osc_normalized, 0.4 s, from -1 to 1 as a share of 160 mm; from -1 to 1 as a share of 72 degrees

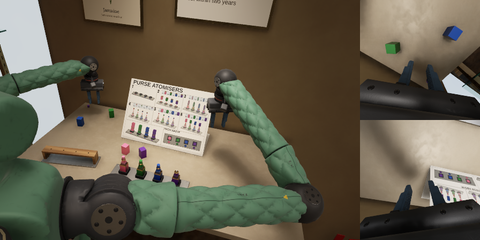R 529 -665 1032, 0 0 -100, 0 100 0, 40. L 921 -93 945, -1 0 -100, 1 100 0, 32. Base. Camera -342 -317 1638, 82 -17 -54, -16 -99 6

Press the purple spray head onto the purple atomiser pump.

[0.000, 0.000, 0.000, 0.000, 0.000, 0.000, 0.27, 0.474, 0.275, -0.115, 0.000, 0.000, 0.000, 0.42, 0.000, 0.000, 0.000]
